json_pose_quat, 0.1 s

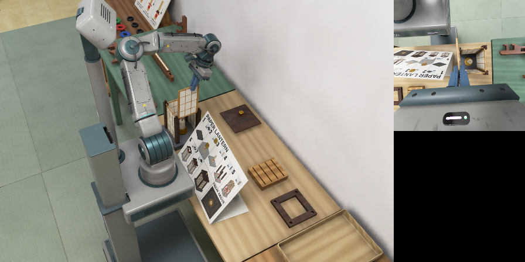R 351 266 371, -39 -1 -92, -4 100 0, 3. Base. Camera -248 -878 1498, 32 59 -74, 89 -46 2
{"arm": {"position": [0.351, 0.266, 0.371], "rotation": [0.197, 0.018, -0.980, 0.004], "gripper": 0.003}, "base": [0.000, 0.000, 0.000]}

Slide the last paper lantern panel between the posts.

{"arm": {"position": [0.351, 0.265, 0.362], "rotation": [0.193, 0.013, -0.981, 0.004], "gripper": 0.000}}
